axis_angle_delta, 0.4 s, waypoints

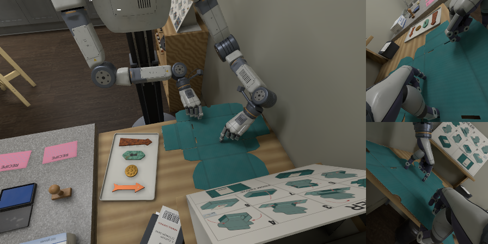R 360 193 13, 30 7 -95, 93 21 31, 28, tips 17 17 107, 16 76 108, 6 44 74, -10 40 66, -21 39 60. L 500 316 16, 1 1 -100, -32 95 1, 53, tips 15 -2 125, 15 -97 125, 6 -44 68, -10 -40 60, -21 -40 55. Base. Camera 899 -7 747, -57 15 -81, 23 97 2

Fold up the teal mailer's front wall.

right position: 4.1 0.0 2.6; rotation: -0.22 0.98 0.01 5.7; gripper: 2.5; thumb: -0.1 0.2 -0.1; index: 0.0 -0.1 0.0; middle: 0.0 0.0 0.1; ring: 0.1 0.0 0.0; little: 0.0 0.0 0.0
left position: -0.2 0.2 -2.0; rotation: 0.81 0.57 0.11 3.1; gripper: 5.3; thumb: 0.1 0.2 0.0; index: 0.1 0.4 0.1; middle: 0.0 0.0 0.0; ring: -0.1 -0.2 0.1; little: 0.0 0.0 0.1
base: 0.0 0.0 0.0
